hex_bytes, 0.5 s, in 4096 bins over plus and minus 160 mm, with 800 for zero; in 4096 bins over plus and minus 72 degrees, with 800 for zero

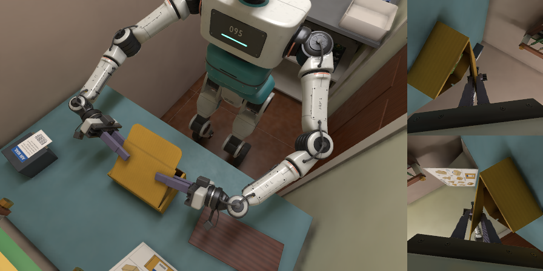R -212 654 276, 74 13 -66, 33 79 52, 35. L -102 654 205, -91 14 38, -34 -79 -52, 8. Base. Camera 794, 5 88 48, 100 -6 0

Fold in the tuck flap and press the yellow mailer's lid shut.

7467013E67738AC87D6B0800800800800800800FFF800800800
